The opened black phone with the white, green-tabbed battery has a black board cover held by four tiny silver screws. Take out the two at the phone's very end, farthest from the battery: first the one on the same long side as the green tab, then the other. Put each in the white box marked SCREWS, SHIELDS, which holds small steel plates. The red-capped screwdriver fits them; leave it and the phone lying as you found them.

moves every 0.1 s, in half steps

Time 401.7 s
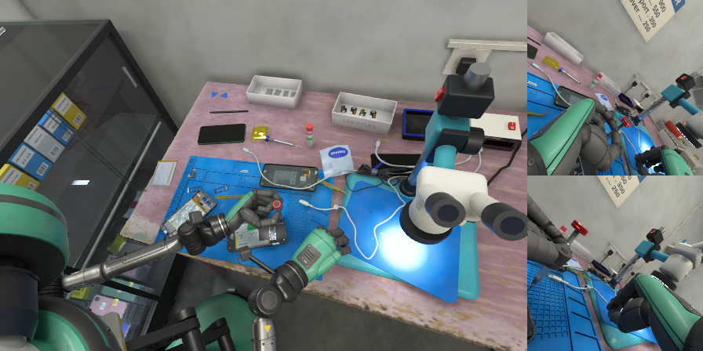C557 R516660303549579537555439556000t513539623i521548625m504550625r488551622l472553609e479638185 L490653317597513478478499403000t518463606i519446608m506454562r490457556l478458551e361635273

L500492500
L500490500500508500500
L500488500500518500500
L501488502500528500500
L501492502500534500500
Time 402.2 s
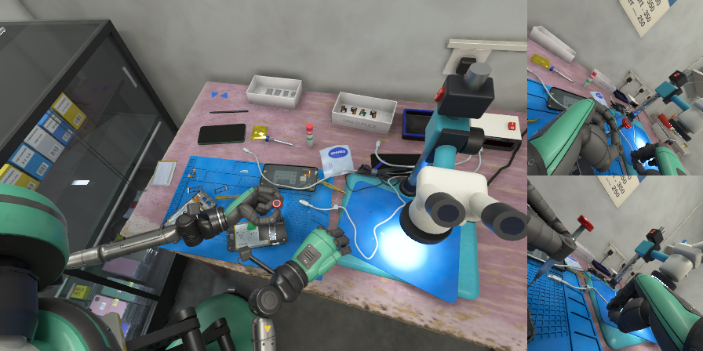C557 R516660303549579537555439556000t513539623i521548625m504550625r488551622l472553609e479638185 L490650317593513466466499406000t518463606i519446608m506454562r490457556l478458551e357632287

L500496500500536500500
L500498500501538502500
L500500500501538502500e505470584
L500500503498536501500
L500500503498536501500
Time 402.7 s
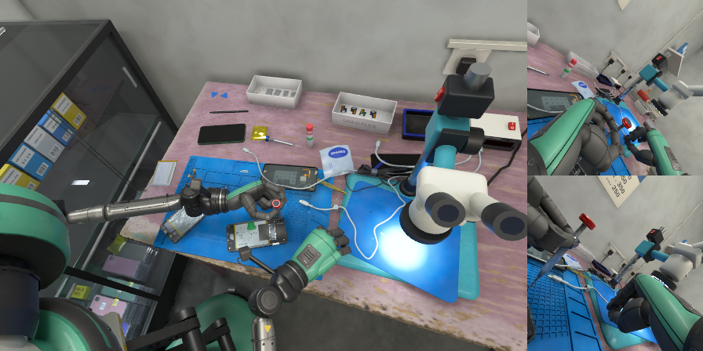C557 R516660303549579537555439556000t513539623i521548625m504550625r488551622l472553609e479638185 L489649316576513436436498423000t518463606i519446608m506454562r490457556l478458551e358625310

L501498502501538502500
L500500500503538500500
L500500500500536500500e533498530
L500500500500536500500
L500500500501536502500
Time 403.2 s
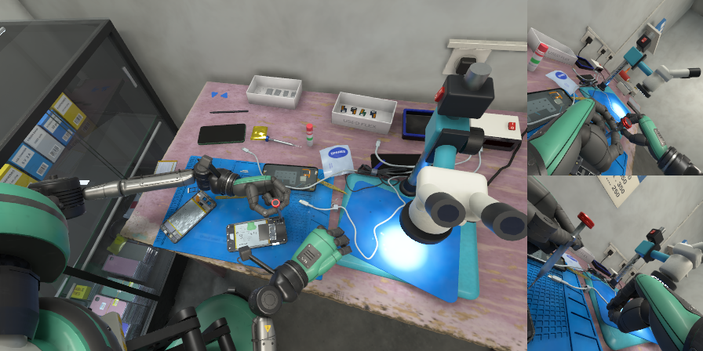C557 R516660303549579537555439556000t513539623i521548625m504550625r488551622l472553609e479638185 L488649315550513414414499450000t518463606i519446608m506454562r490457556l478458551e366622321

L501500502501536502500
L501500502500536500500
L501500502500536500500
L500498500501538502500
L500498500501538502500
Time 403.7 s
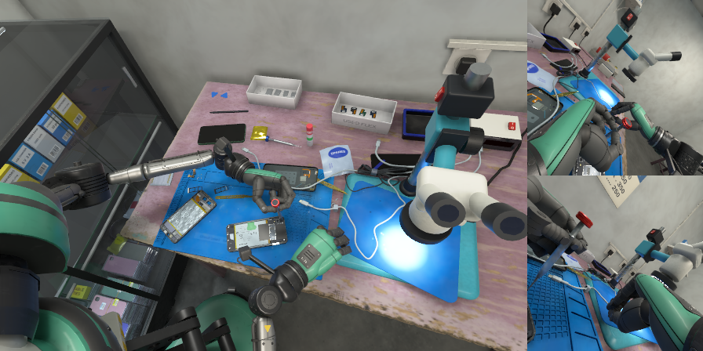C557 R516660303549579537555439556000t513539623i521548625m504550625r488551622l472553609e479638185 L487649315517513402402499482000t517463606i519446608m506454562r490457556l478458551e380622328

L500500500501536502500
L502500499500536500500
Ri500502500 L502498499500536500500
L502498499501536502500
L502498499501538502500
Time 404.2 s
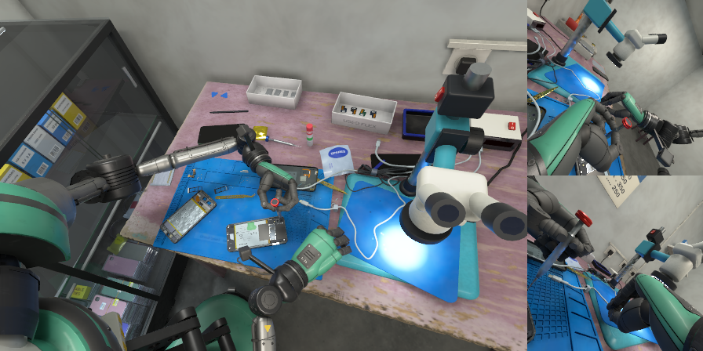C557 R516660303549579537555439556000t513539623i521548625m504550625r488551622l472553609e479638185 L486649315483513402401498517000t517463606i519446608m506454562r490457556l478458551e398622331

L502498499500538500500
Ri501502500 L502500499500536500500e572480506
L500502500500528500500
L500502500502518499500
L499504498502510499500
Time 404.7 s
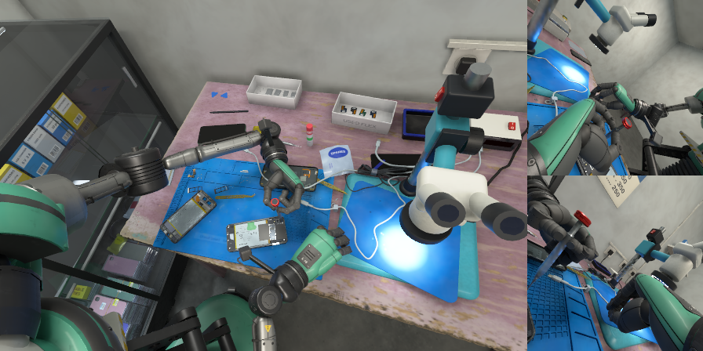C557 R517660303549579537555439556000t513539623i522548625m504550625r488551622l472553609e480638185 L485649315457513411410499544000t517463606i519446608m506454562r490457556l478458551e416619332

L499508498
hold
L500504500
hold
hold
